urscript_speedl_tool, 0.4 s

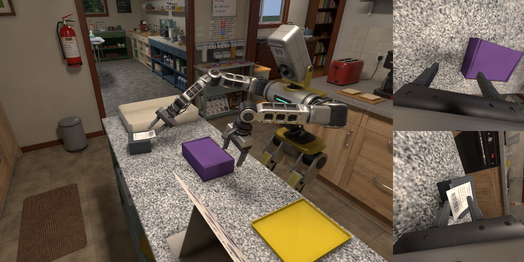R -235 587 1119, -71 61 -34, -60 -79 -16, 40. L 137 530 795, -17 97 18, -45 -24 86, 90. Base. Camera 1529, 0 47 88, 100 1 0

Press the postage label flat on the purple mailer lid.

speedl(in_tool([-0.001, -0.003, 0.000, 0.00, 0.00, 0.00]), a=5) # right
rq_move(175) # right
speedl(in_tool([0.000, 0.000, 0.000, 0.00, 0.00, 0.00]), a=5) # left
rq_move(47) # left
set_base([0.000, 0.000, 0.000])
